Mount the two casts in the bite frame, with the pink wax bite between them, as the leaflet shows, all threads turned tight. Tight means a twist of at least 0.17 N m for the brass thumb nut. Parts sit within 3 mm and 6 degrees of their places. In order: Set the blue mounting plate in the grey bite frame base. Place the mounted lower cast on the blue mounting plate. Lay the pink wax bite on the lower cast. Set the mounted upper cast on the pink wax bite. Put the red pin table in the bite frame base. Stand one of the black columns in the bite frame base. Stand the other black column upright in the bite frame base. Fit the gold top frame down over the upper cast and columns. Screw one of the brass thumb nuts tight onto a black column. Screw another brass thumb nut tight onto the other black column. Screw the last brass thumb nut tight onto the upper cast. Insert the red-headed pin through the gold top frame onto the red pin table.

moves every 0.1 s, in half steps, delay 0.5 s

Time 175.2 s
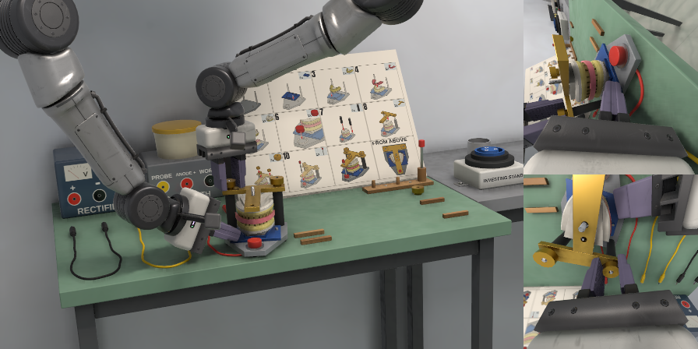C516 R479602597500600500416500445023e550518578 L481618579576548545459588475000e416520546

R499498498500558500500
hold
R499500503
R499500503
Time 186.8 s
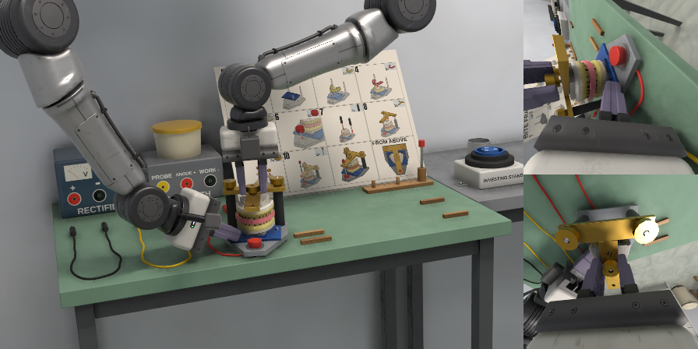C516 R490601585501600500600499505024e560527615 L481618579576548544459588475000e416520546

R503500498502614499500
R503500498502612499500
R502500499502614499500
R502500499503614501500e483470429 L499506498
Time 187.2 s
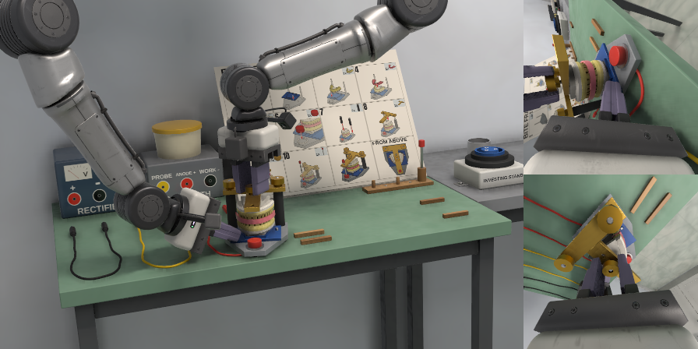C516 R490601585501600500572500431024e564524599 L481618579576548544459588475000e416521546

R502500499503614501500
R502500499502612499500
R501500497502612499500 L499508498
R501500497502614499500
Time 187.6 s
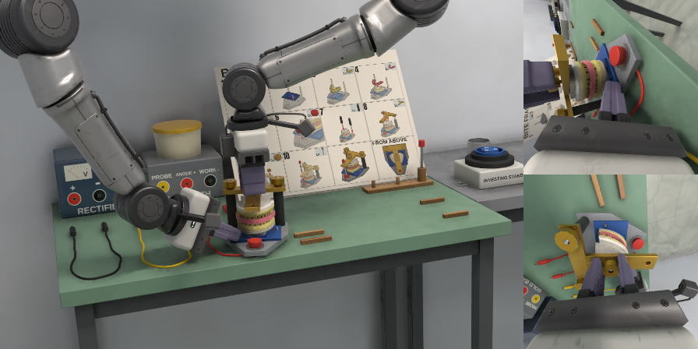C516 R490601585501600500498500400024e562518583 L481618579576548545459588475000e416521546

R502500499502614499500e451460438
R500500500502612499500
R502500499502612499500e454468458
R502500499502612499510e477484481
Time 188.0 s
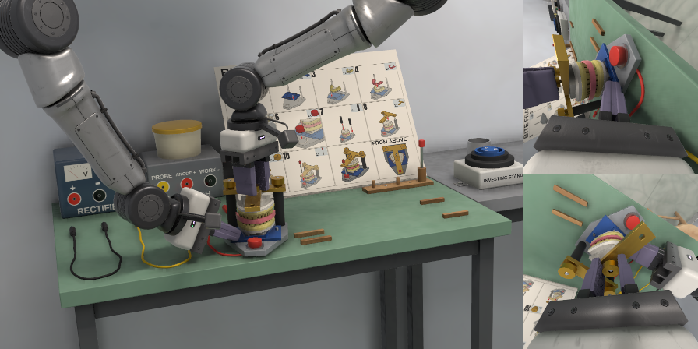C516 R490601585501600500425501434024e556511568 L481618579576548545459588475000e416520546

R501500502503612501509e496498498
R501500502502606499500e498500501
R500500500502566499500
R500500500500524500500
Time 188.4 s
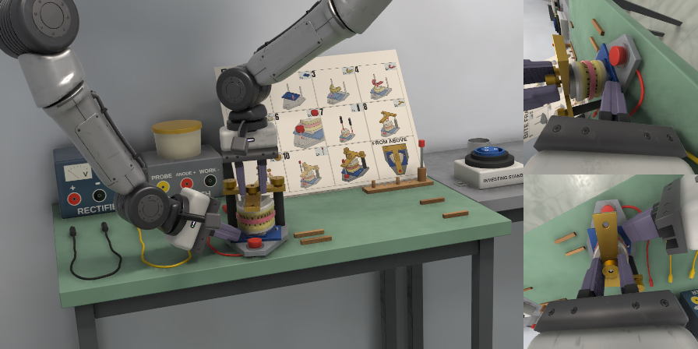C516 R490601585501600500401501512024e546503556 L481618579576548545459588475000e416521546

R499500498500504500500
hold
hold
hold
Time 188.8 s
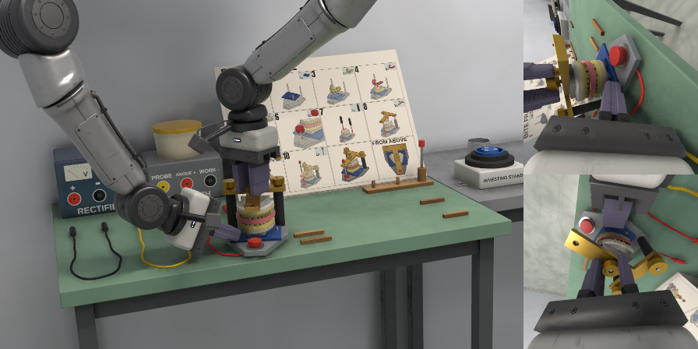C516 R490601585502600500437501578032e545502555 L481618579576548545459588475000e416520546

R500500500499450503500e535524528
R500500500499402503500
R504502502499382503500
R500502500498380501500e555546572
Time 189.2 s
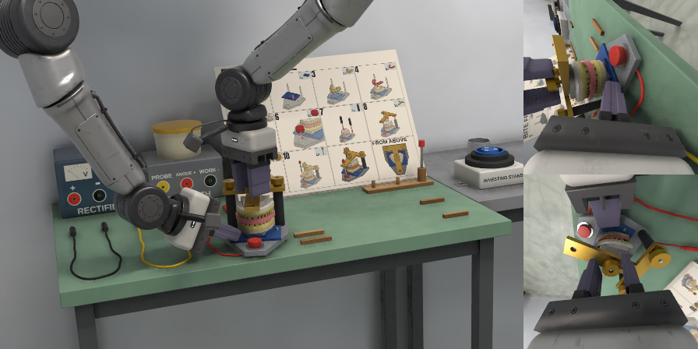C516 R490601585502600500441501581033e544502555 L481618579576548545459588475000e416520546

R501502502500380500500
R501500502500380500500
R500500500499380498500e530538580
R501500502499382498500
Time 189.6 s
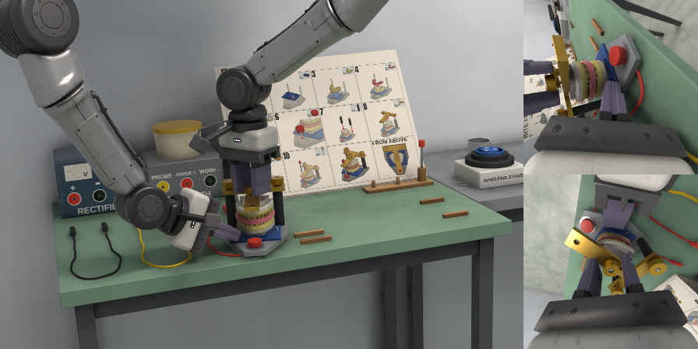C516 R490601584500600500411500546033e553508563 L481618579576548545459588475000e416520546

R501502502498382501500
R500500500498380501500
R500500500500380500500e502528585
R500500500500382500500
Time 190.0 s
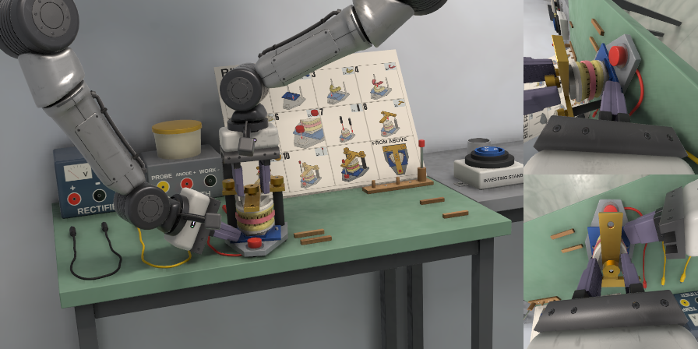C516 R489601584500600500408500461033e562517580 L481618579576548545459588475000e416520546

R501502502499382498500
R500500500499380498500
R500500500498380501500
R500500500498382501500e473512582
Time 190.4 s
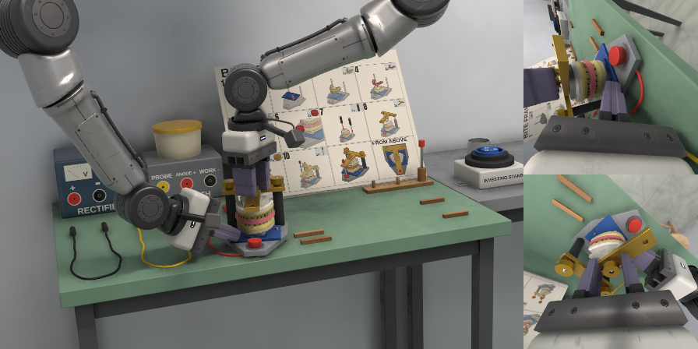C516 R490601585500600500472500404033e564523597 L481618579576548545459588475000e416520546

R500500500500382500500
R500500500500380500500
R501500497499380498500
R498500501499382498500
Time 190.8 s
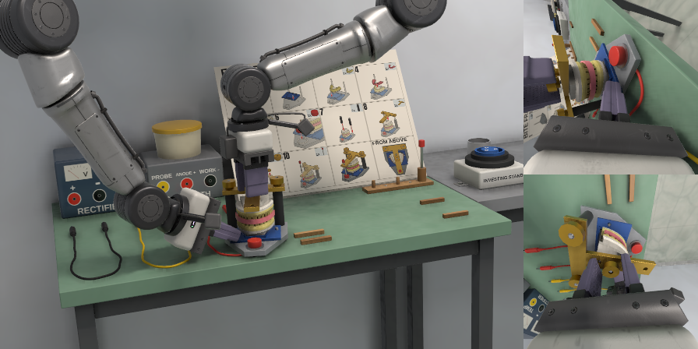C516 R490601585500600501556500417033e561527613 L481618579576548545459588475000e416520546

R498500501500382500500
R500500500500380500500
R502500499499380498500e429490564
R500500500499384498500
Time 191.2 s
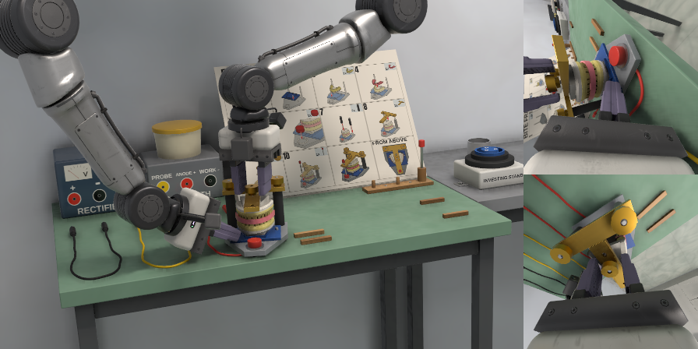C516 R490601584500600500600500491033e553528629 L481618579576548545459588475000e416520546

R499500503499396498500e463492527
R500500500499410498482e505500497
R502500496498432501500e522504487
R499500498498450501500e510502494 L500508500
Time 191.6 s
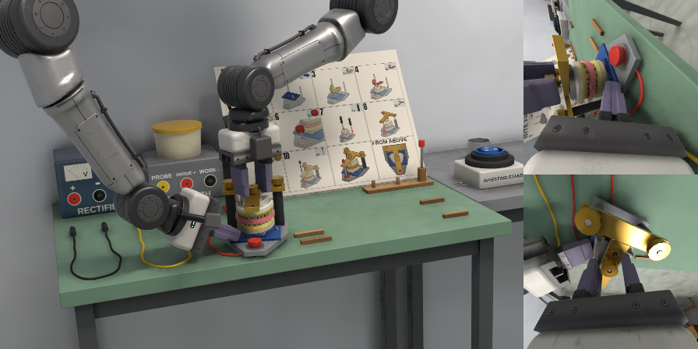C516 R490601584500600501570500571033e540527643 L481618579576548545459588475000e416520546

R501500502500474500500
hold
R500500500
R500500500500500500500
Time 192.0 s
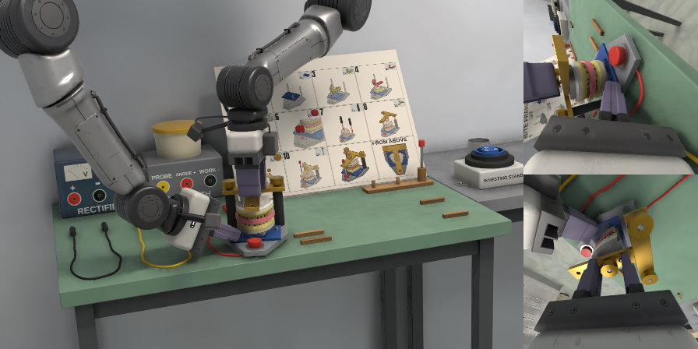C516 R490601585500600500506500600032e537527645 L481618579576548545459588475000e416520546

L500506500
hold
hold
R500500500500548500500
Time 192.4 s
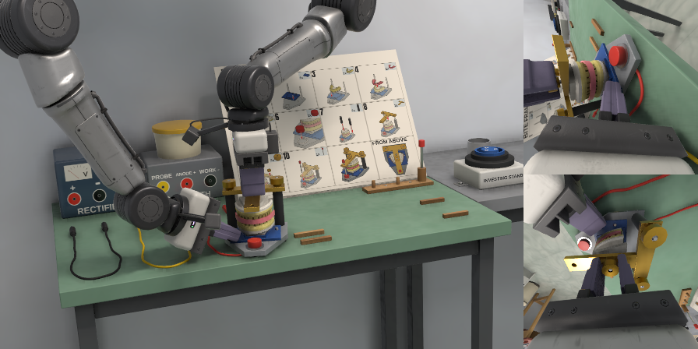C516 R490601585500600500489500599024e537527645 L481618579576548545459588475000e416520546

R500500500500598500500
R500500500500620500500 L500508500
R500500500500620500500
R500500500500620500500
R500500500500620500500
R501500502500620500500
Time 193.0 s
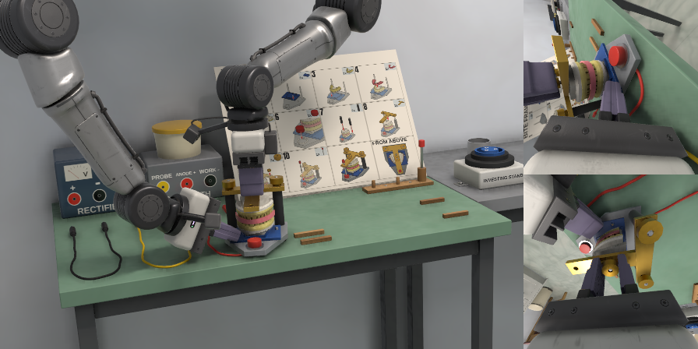C516 R490601585500600500523500597024e543528641 L481618579576548544459588475000e416520546

R501498502502620499500
R501498502502620499500
R501498502500620500500 L499508498
R503498501500620500500
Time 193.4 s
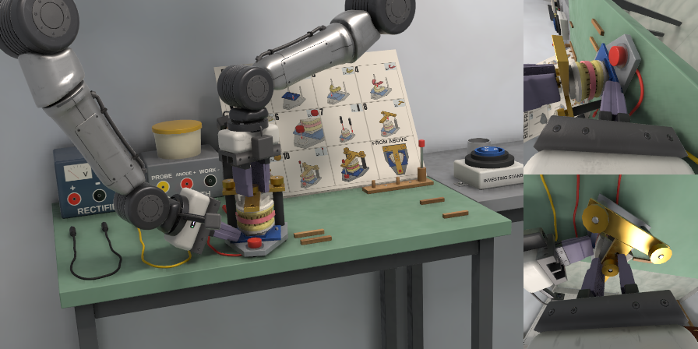C516 R489601584500600500590500543024e555528626 L481618579576548545459588475000e416520546

R503498501500620500500
R502498499500620500500 L499508498
R503498501500620500500
R504498500500620500500
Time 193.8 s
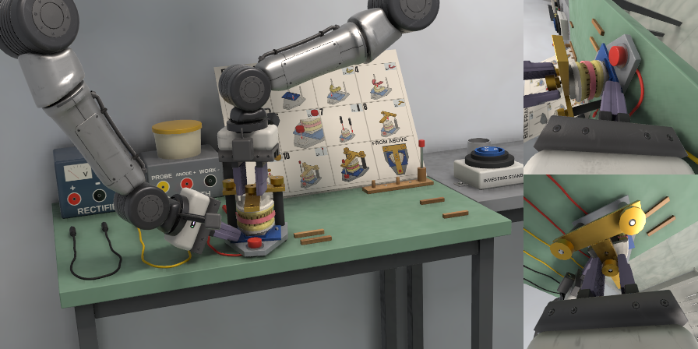C516 R489601585500600500591500458024e562526610 L481618579576548545459588475000e416521547

R503498498499620498500
R503498498499620498500e481470423
R503498498499620498500
R503498498500620500500
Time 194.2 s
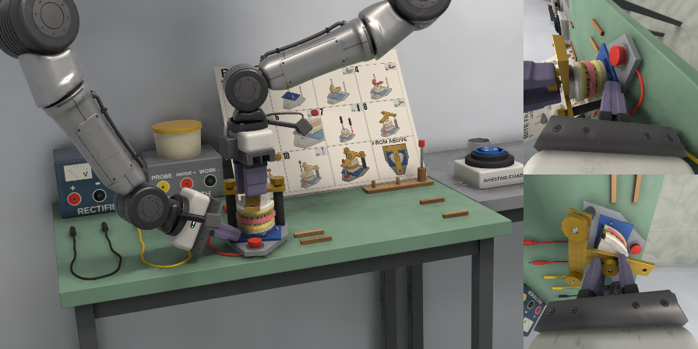C516 R489601585499600500524500403024e564522593 L481618579576548545459588475000e416521546

R502498496500620500500
R501498497500620500500e453458430
R501498497499620498500
R501498497498620501500
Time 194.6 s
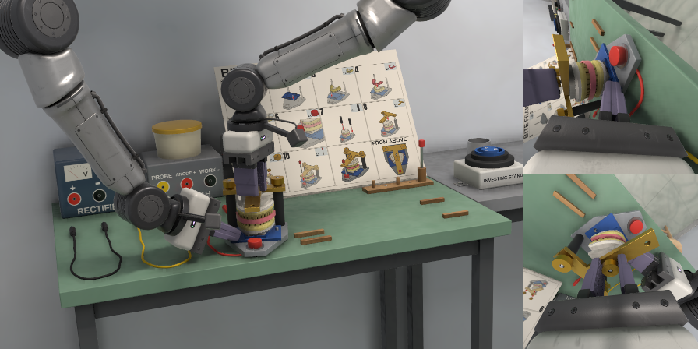C516 R489601585500600500440500420024e561515576 L481618579576548545459588475000e416521546

R501498497500620500510e457470460
R499498498500620500509e483490487
R499498498500614500500e493498497
R499498498500572500500
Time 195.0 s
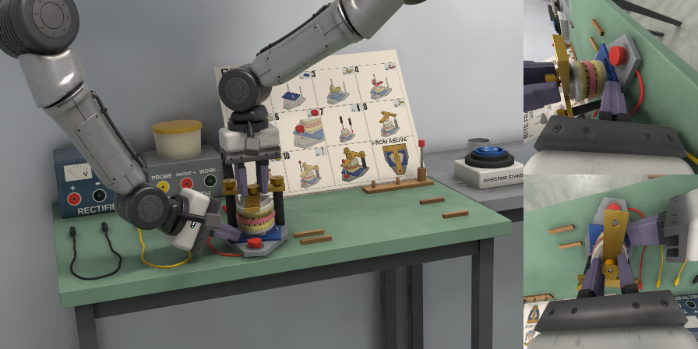C516 R490601585500600500400500495024e551506561 L481618579576548545459588475000e417520546

R497498499500526500500e498500501
hold
hold
hold
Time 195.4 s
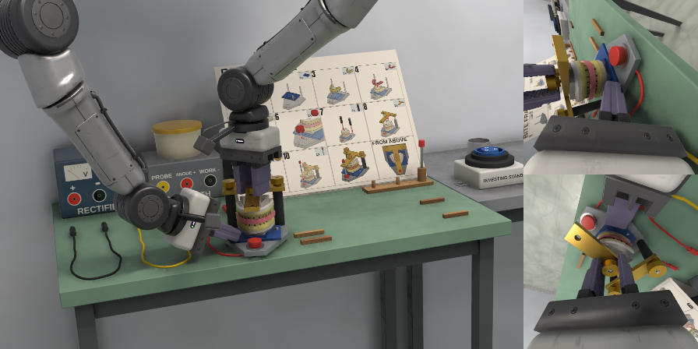C516 R490601585500600500432500573025e545502556 L481618579576548545459588475000e416521546

hold
hold
hold
R500500500500452500500
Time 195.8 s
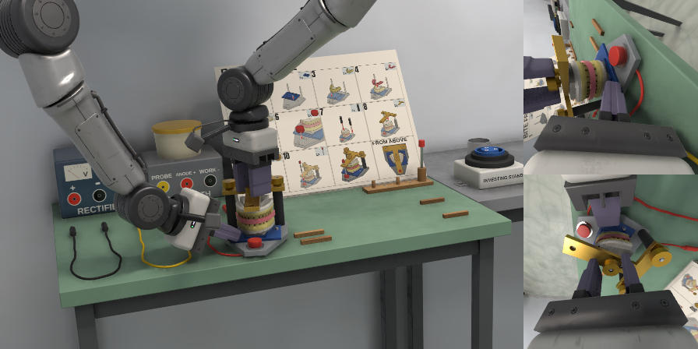C516 R490601585501600500440500580033e545502556 L481618579576548545459588475000e416520546

R500500500500404500500
R503502501500382500500e563548565
R500502500498380501500
R501502502498380501500
R500500500500380500500
R502500499500382500500e531538582
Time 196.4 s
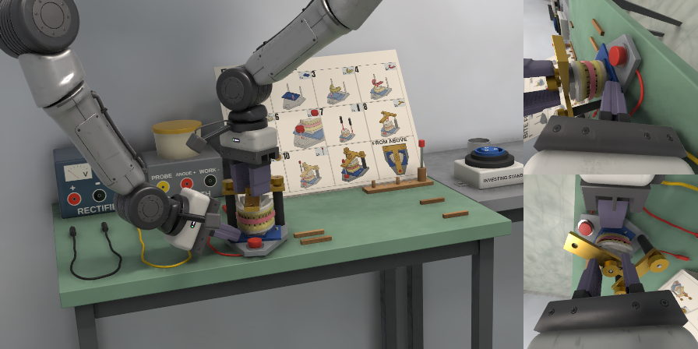C516 R490601585500600501417500556033e550506560 L481618579576548545459588475000e416520546

R502500499499382498500
R501502502499380498500
R500500500498380501500
R501500502498380501500
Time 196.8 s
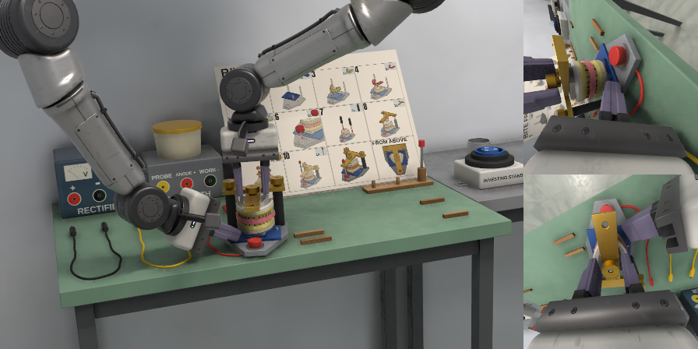C516 R490601585500600501404500471033e560515575 L481618579576548545459588475000e416521546

R501500502500382500500e495526585
R498500501500382500500
R500500500499382498500
R499500498499380498500
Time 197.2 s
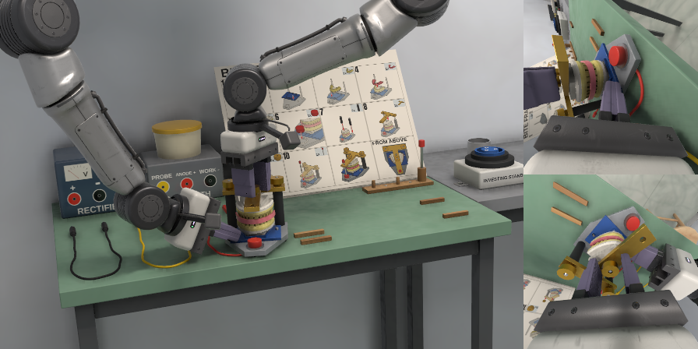C516 R490601585500600500462500408033e564522592 L481618579576548545459588475000e416520546

R500502500500380500500
R501500502498380501500
R500500500499382498500e459508579
R500500500499382498500
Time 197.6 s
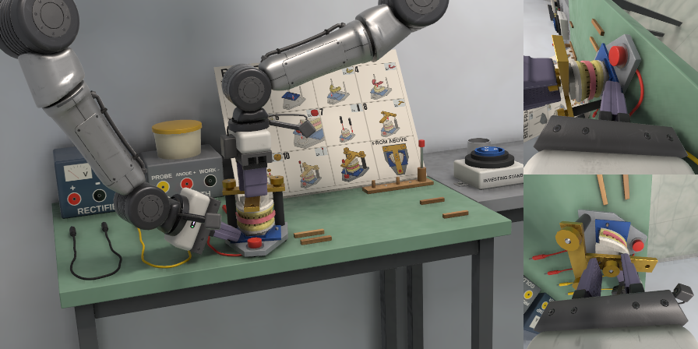C516 R490601585500600500546500411033e562526609 L481618579576548545459588475000e416520546

R500500500500380500500
R500500500500380500500
R497500499499382498500
R500500500499382498500
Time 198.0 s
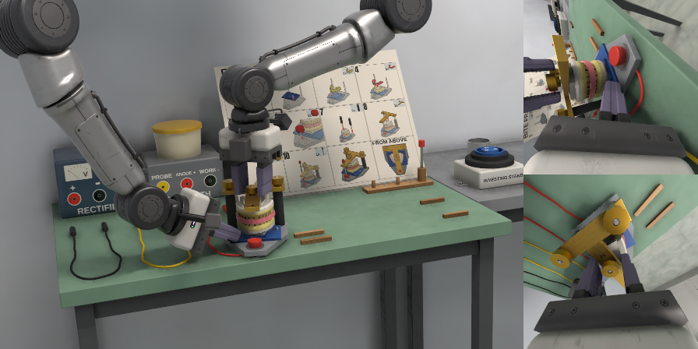C516 R490601585500600500598500480033e556528625 L481618579576548545459588475000e416520546

R501500502497384499500
R500500500497394499500e464492529
R500498500500410500482e500500500
R502498496500432500500e519504486
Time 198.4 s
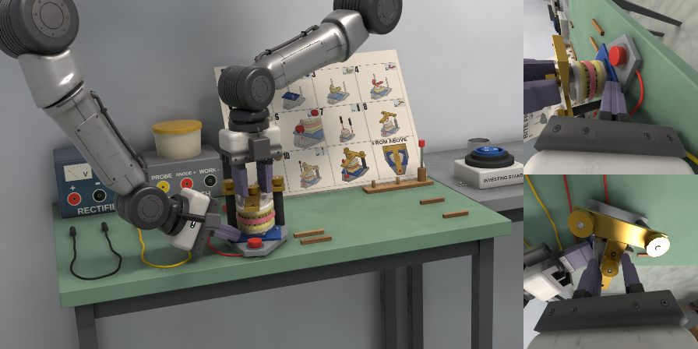C516 R490601585500600501578500563033e544528639 L481618579576548545459588475000e416521546

R500500500500452500500e510502494
R500502500500474500500
R500500500500490500500
hold
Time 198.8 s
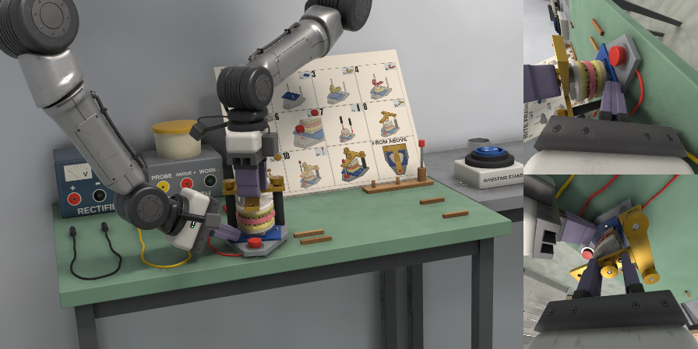C516 R490601585500600500512500599033e536527646 L481618579576548545459588475000e416521546

hold
hold
hold
R500500500500550500500
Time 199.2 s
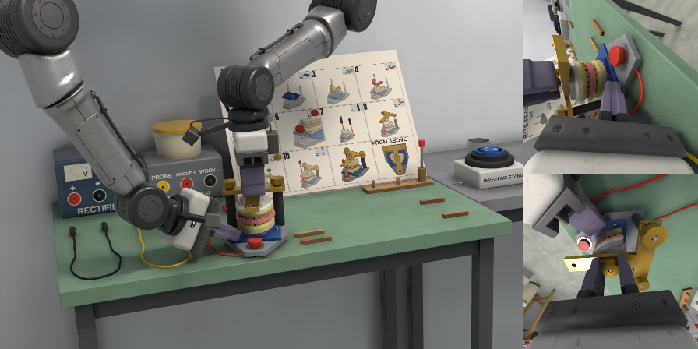C516 R490601585500600500488500599024e537527645 L481618579576548545459588475000e416521546

R500500500500600500500
R503500498500620500500
R502500499500620500500
R502500499500620500500
R502500499500622500500
R502500499500622500500
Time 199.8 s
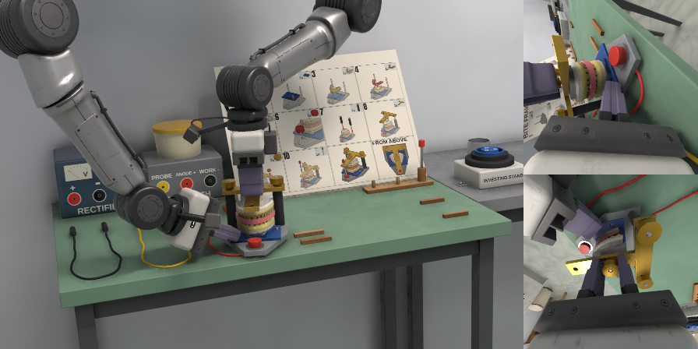C516 R490601585500600500523500597024e543528641 L481618579576548545459588475000e416521546

R502500499500622500500
R502500499500620500500
R503500501500620500500
R503500501502622499500
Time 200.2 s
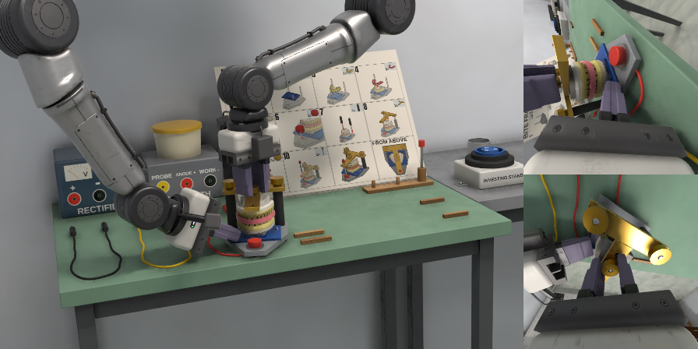C516 R489601585500600500590500544024e555529627 L481618579576548545459588475000e416521546

R504500500502622499500
R504500500500622500500
R503500501500622500500
R502500499500622500500
